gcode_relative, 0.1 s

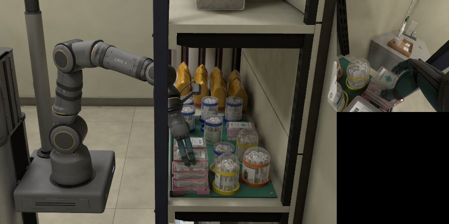R 437 -290 97, 34 1 -94, 2 -100 -1, 49, tips 13 8 104, 17 70 105, 3 71 105. Base. Camera 399 -1247 631, -2 92 -40, 100 2 0

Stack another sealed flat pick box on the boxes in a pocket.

G91 G1 X0.6 Y0.1 Z-0.2 A0.0 B0.0 C0.0 S34.7
